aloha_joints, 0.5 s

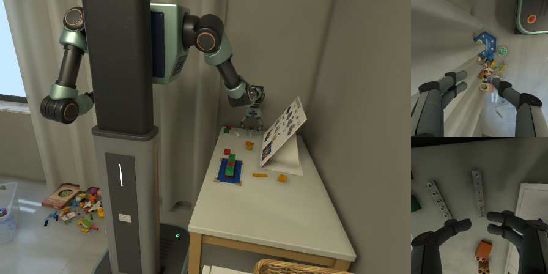R joints 28 24 57 21 -88 79, 540 -450 39, 0 0 -100, -4 -100 0, 24, tips 0 -21 129, 12 19 130, -12 20 131. L joints -30 8 130 0 -80 -1, 333 277 74, 34 9 -94, -94 13 -33, 43, tips 0 31 145, 12 -30 147, -12 -30 147. Torso joints 730. Base. Camera -833 -383 569, 91 13 -40, 17 -98 6
[-0.526, 0.138, 2.272, 0.000, -1.400, -0.022, 0.34, 0.000, 0.031, 0.145, 0.012, -0.030, 0.147, -0.012, -0.030, 0.147, 0.494, 0.422, 0.991, 0.372, -1.528, 1.382, 0.19, 0.000, -0.021, 0.129, 0.012, 0.019, 0.130, -0.012, 0.020, 0.131, 0.730, 0.000, 0.000, 0.000]

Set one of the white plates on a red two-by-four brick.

[-0.526, 0.138, 2.271, 0.000, -1.400, -0.022, 0.34, 0.000, 0.031, 0.145, 0.012, -0.029, 0.146, -0.012, -0.030, 0.146, 0.511, 0.411, 0.920, 0.357, -1.469, 1.285, 0.19, 0.000, -0.022, 0.129, 0.012, 0.020, 0.131, -0.012, 0.020, 0.131, 0.730, 0.000, 0.000, 0.000]
